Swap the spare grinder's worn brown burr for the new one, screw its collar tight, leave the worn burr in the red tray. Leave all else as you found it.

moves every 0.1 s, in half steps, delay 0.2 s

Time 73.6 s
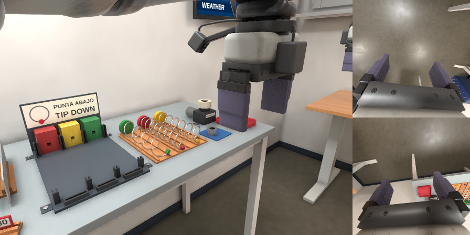C519 R623521407500600500423500437094e697485373 L524526326500600500577500563094e472488263

hold
B503500504
B511500515
B523500529
B534499544
B543498556
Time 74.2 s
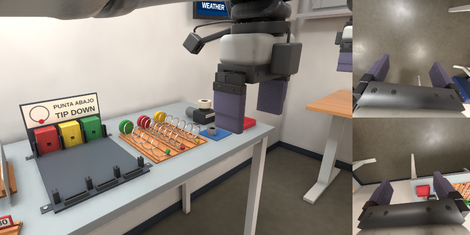C519 R618521409500600500424500435094e694485376 L521526325500600500576500565094e471488262

B549496564
B553494570
B554491573
B553488574
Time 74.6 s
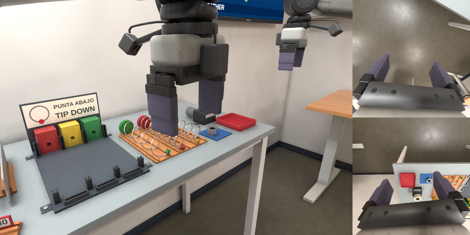C519 R578521424500600500437500423094e662485401 L497526325500600500563500577094e460488254

B548486570
B542485564
B534486553
B525488541
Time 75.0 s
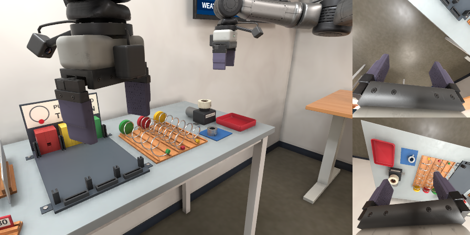C519 R530520435500600500455500411094e617485430 L472526321500600500546500589094e451488243

B516492528
B507497513
hold
hold
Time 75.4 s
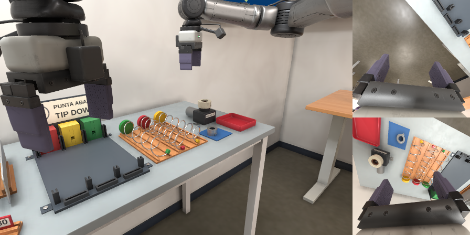C519 R507520437500600500465500406094e589485444 L462526317500600500535500594094e449488237

hold
hold
hold
hold
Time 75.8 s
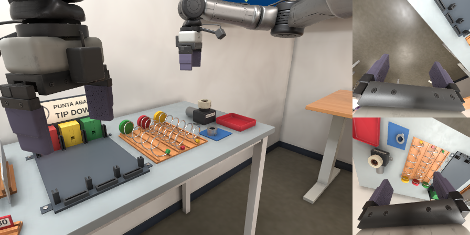C519 R508521437500600500465500406094e588485444 L462526317500600500535500594094e449488236

hold
R510512520500522500479
R519524543500550500500
R526532554500582500500
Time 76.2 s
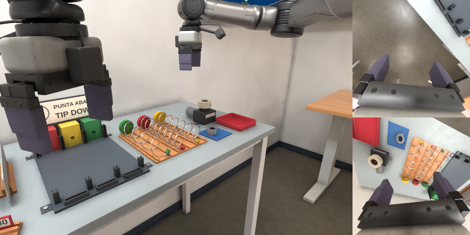C519 R508521437500600500463500407094e588485444 L462526317500600500535500594094e449488237

R526532554500604500500
R524532553500616500500
R525532555502620501500
R524532557502620501500
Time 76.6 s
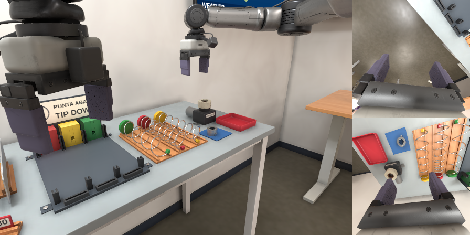C519 R513528448500600500415500448073e594484444 L462526317500600500535500594094e449488237

R525532555500618500500
R526532554500618500500
R524532553502618501500
R524536553502620501500
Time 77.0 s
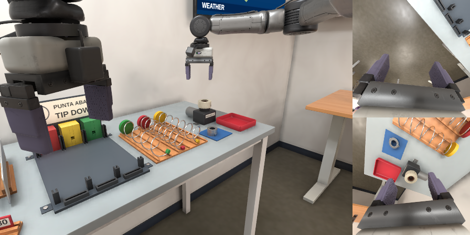C519 R518534460500600500405500533073e598483443 L462526317500600500535500594094e449488237

R524538553500618500500
R523542550500618500500
R521544543502608501500e496506501
R515542531502576501500e496504501
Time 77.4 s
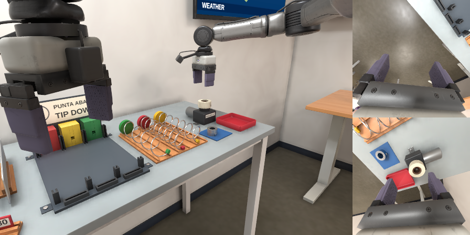C519 R524542471500600500465500594073e599484443 L462526317500600500535500594094e449488237

R508536520500540500500
R502522507500514500500
hold
hold
